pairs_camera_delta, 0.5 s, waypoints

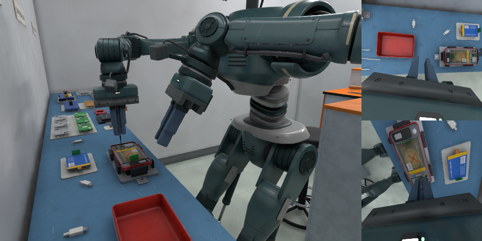R -168 26 655, 3 96 29, -92 14 -37, 9. L -33 31 451, -47 88 13, -25 -27 93, 16. Base. Camera 290, -2 -96 -28

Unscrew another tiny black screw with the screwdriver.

R: position x=+0 y=+4 z=+1 rotation rx=+0.1 ry=+2.0 rz=+0.5 grip=-9 | L: position x=+0 y=+0 z=+0 | base forward=+0 left=+0 turn_left=+0.0
